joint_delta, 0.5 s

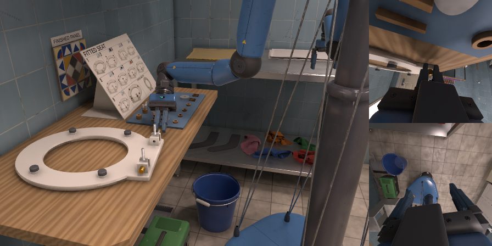R joints 50 -8 118 0 -110 -15, 270 -442 112, 0 0 -100, -57 -82 0, 94. L joints 22 0 83 -41 -104 -66, 288 451 33, -53 47 -71, -66 -75 0, 14. Torso joints 831. Base. Camera -577 928 509, 75 -50 -42, -56 -83 -2

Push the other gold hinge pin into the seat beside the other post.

L509497505498504492486 B500500500
